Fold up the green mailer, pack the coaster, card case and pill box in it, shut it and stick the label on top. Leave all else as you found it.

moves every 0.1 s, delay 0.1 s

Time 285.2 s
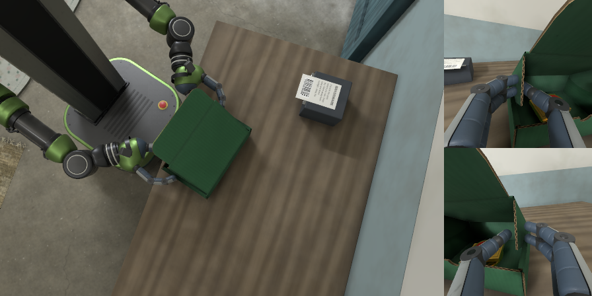C577 R468706286593508463463500407020t500481646i512519646m488518646e344672338 L497705329570508429429501430000t500509644i512494645m488493646e406672431

R478497510500500501500
R468495514501501502500
R464493511503502506500
R467490501505504511500
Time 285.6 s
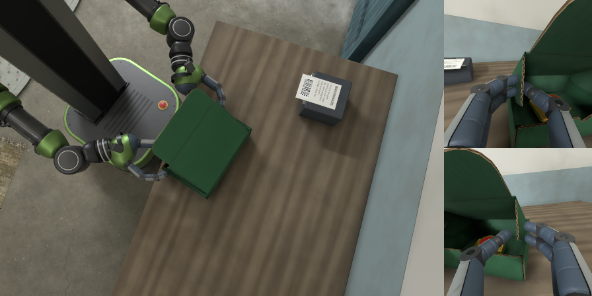C577 R461705289592510463463500407021t500480645i512518646m488518646e340671342 L497705329570508429429501430000t500509644i512494645m488493646e406672431

R473488490508506516500
R477488482509508519500
R481487478511509520500
R486486476513508519500
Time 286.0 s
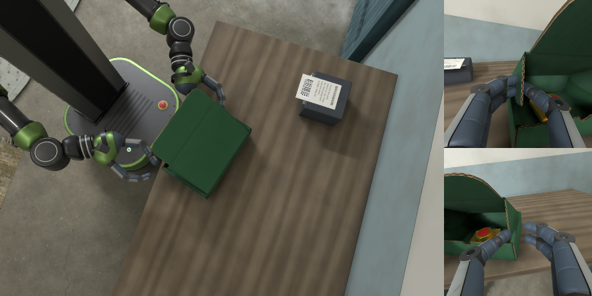C577 R452702287587528459457501410021t500480645i512518646m488518646e335667350 L497705329570508429429501430000t500509644i512494645m488493646e406672430

R493484474517506517500
R502483472520504513500
R510481471523503509500
R515481471525502507500
